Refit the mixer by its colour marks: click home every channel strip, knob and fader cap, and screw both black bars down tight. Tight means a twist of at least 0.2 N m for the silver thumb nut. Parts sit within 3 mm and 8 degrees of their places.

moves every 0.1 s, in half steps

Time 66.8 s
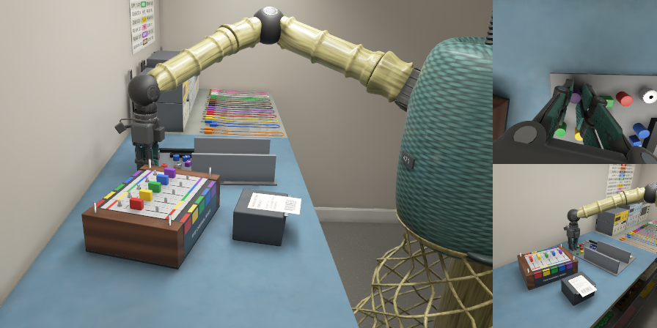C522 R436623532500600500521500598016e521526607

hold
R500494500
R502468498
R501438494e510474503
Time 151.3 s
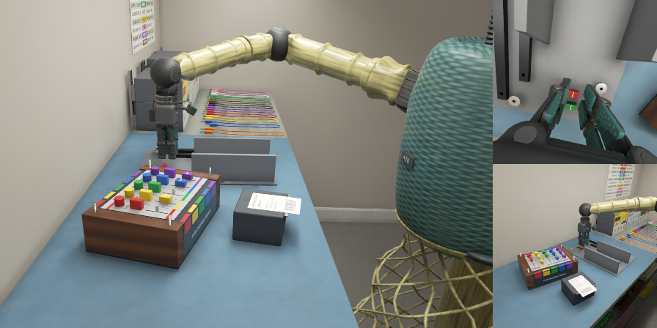C522 R448615546501600500498500400025e532543630

R502518500
hold
hold
hold
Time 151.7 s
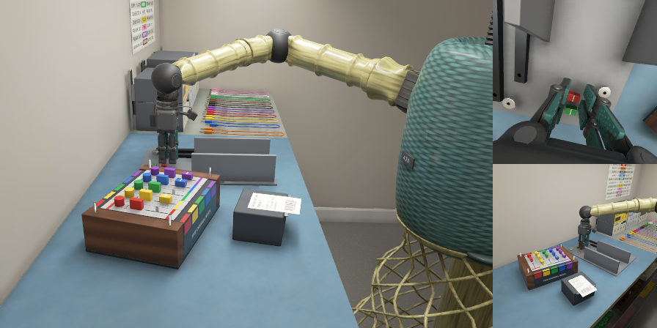C522 R448618546500600500500500400025e532544631

R500500498500500500505
hold
hold
hold
R502504500
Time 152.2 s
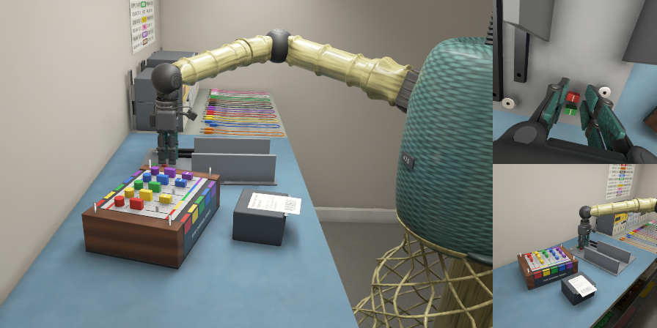C522 R448618546500600500500500400030e532544631

R500516498
R500524498500498500500
R500526498
R500520500
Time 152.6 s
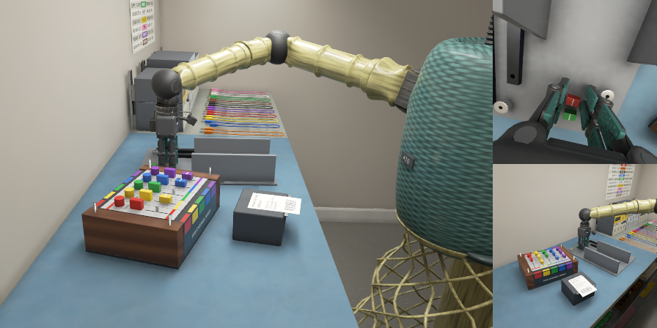C522 R448622545500600500501500400030e532545630

hold
hold
hold
R502498498500500500470
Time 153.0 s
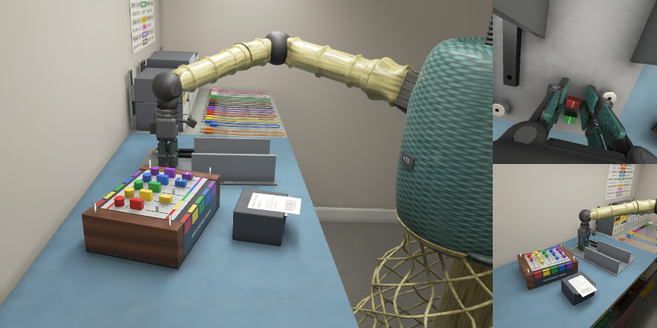C522 R448623546500600500501500400030e532545630

hold
hold
R500500500
R500486498
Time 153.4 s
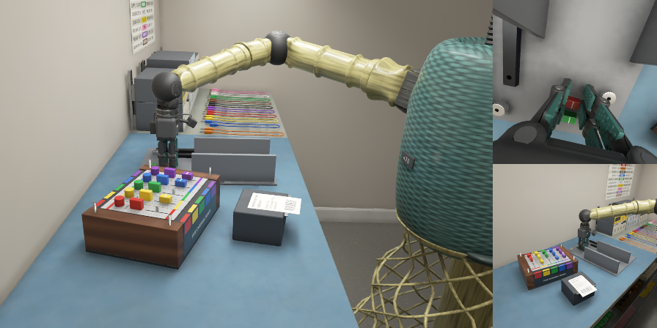C522 R448623545500600500501500400023e532545630

R501458494500502500500e502488500
R504430481500508500500e499478494
R506416465500518500500e494464483
R505418445502526500500e486460470
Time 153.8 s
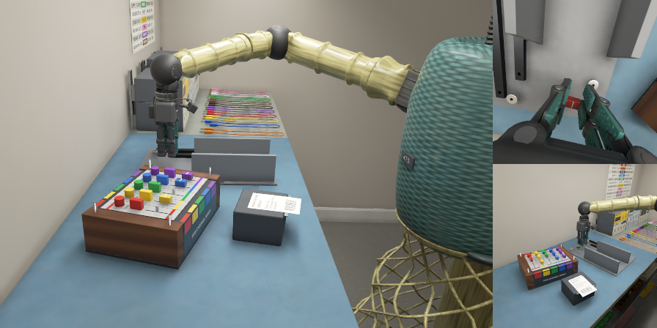C522 R449609540500600500491500400023e531541629

R507426429502534498500e476460455
R509440414500540498500e471464447
R510454406500544500500e470466443
R511468402500546500500e468472438
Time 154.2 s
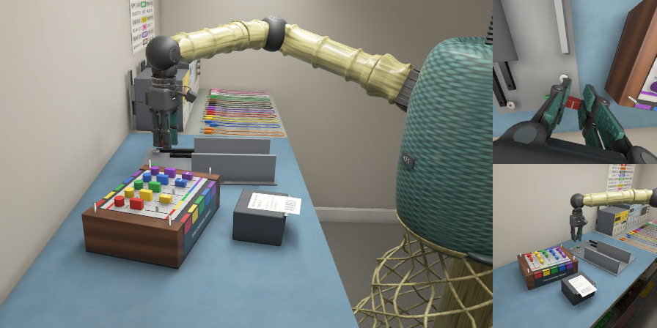C522 R451597522500600500462500408023e526533618

R511476400500548500500e469470433
R513482397500548500500e471474433
R513488395500550500500e470478427
R511494396498550500500e470482423
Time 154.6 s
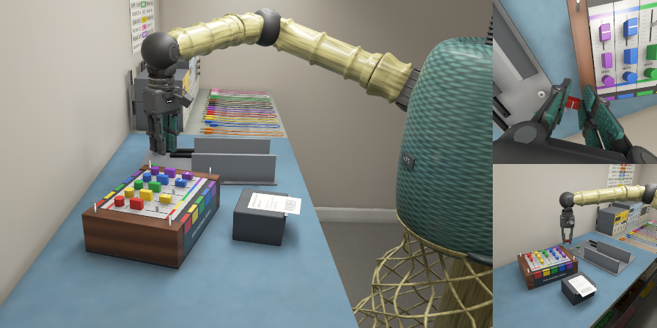C522 R453593500501600501431501428023e519527603

R511496396498550500500e472482421
R511498398500550500500e475484421
R513498395500550500500e477484416
R513500395500550500500e479486414
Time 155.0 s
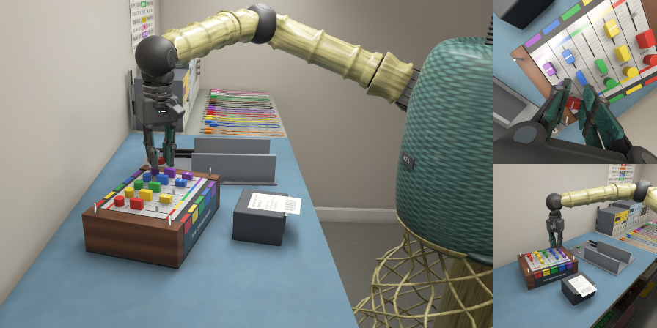C522 R456593477501600501409501458023e513523584

R511500396498550500500e483484414
R513502397498550500500e486486411
R513502395500550502500e488492409
R511502398500550502500
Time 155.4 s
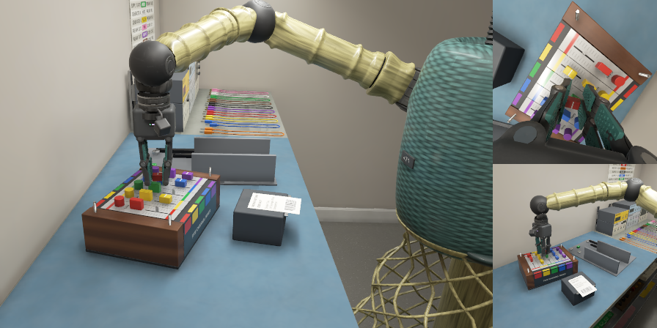C522 R458593455501600501400501495023e510521565

R511504400500548500500
R511508414500542500500e498498420
R508510434498532500500e496506442
R503510461498520502500e500504468
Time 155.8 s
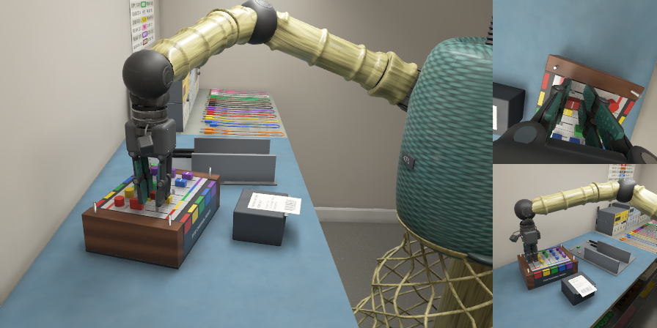C522 R460595439501600501402501521023e509520547

hold
R502500498
hold
hold
hold
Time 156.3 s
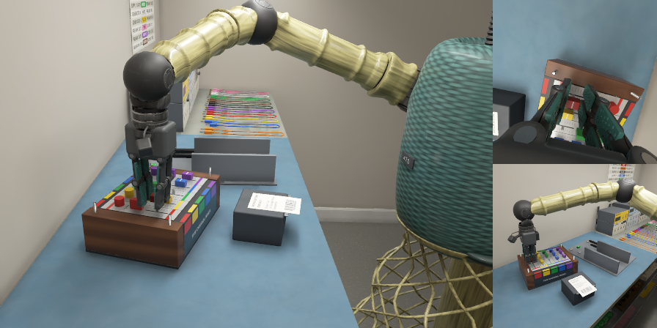C522 R460596437500600500403500524023e509520545

hold
hold
R500500502
hold
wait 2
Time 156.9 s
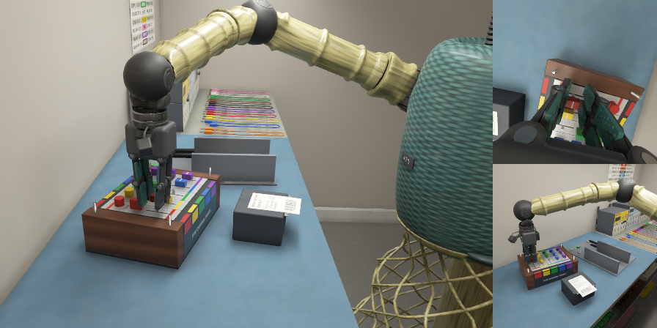C522 R460596437500600500403500524023e509520546

R502508498
R502518498
R500522498
R500520500
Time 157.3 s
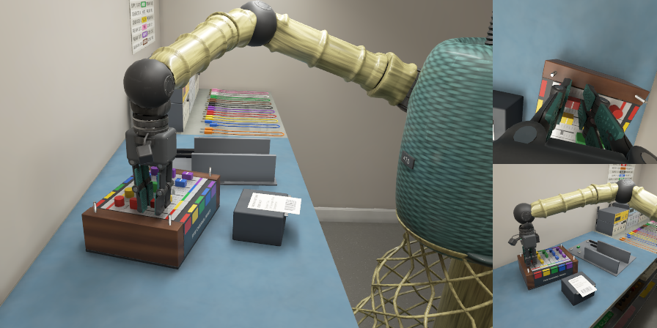C522 R460599437500600500403500524023e509521545

R500522500
R502526500
R502528500e494516501
R502534500e492522501
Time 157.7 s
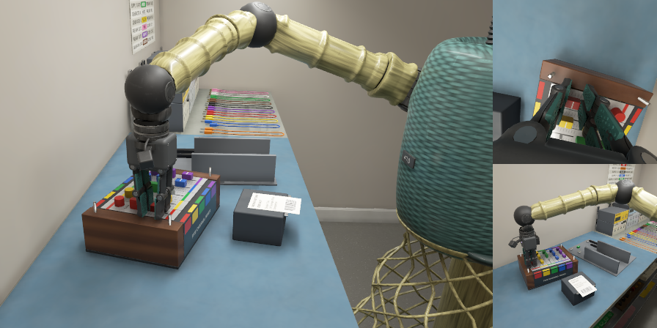C522 R460601437499600501403499524023e508522545

R502536500
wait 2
R502528502
R502516502
R502506500
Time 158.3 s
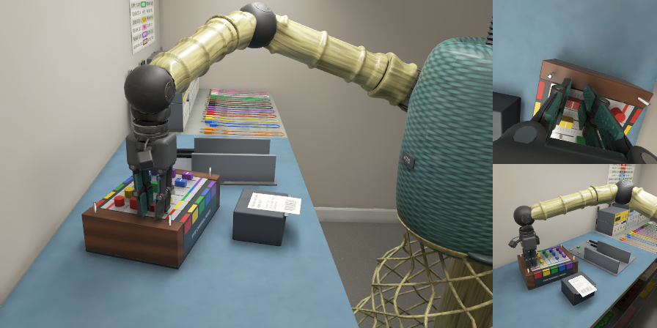C522 R460601437500600501403499524023e508522545

R502498500
R502496500
hold
hold
